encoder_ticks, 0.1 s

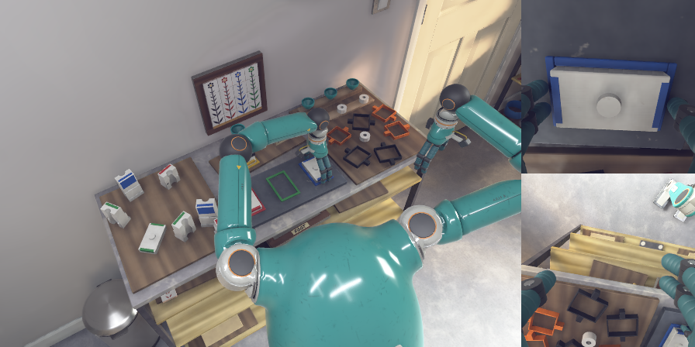R joints 138 119 -83 121 116 -108 -87, 342 -407 182, 1 0 -100, -53 85 -1, 99, tips 0 -59 145, 12 57 147, -12 57 147. L joints 134 25 -94 74 -68 78 89, 507 -92 38, 0 0 -100, 96 28 0, 113, tips 0 66 145, 12 -64 147, -12 -64 147. Torso joints 375. Base. Camera -364 192 1117, 64 -6 -77, -19 -98 -8
3615,3397,1109,3428,3363,820,1060,99,0,-59,145,12,57,147,-12,57,147,3575,2336,973,2888,1277,2940,3063,113,0,66,145,12,-64,147,-12,-64,147,375,0,0,2048

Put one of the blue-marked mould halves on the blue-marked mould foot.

3616,3398,1109,3428,3363,820,1060,99,0,-59,145,12,57,147,-12,57,147,3578,2338,975,2889,1279,2943,3062,114,0,67,145,12,-65,147,-12,-65,147,375,0,0,2048
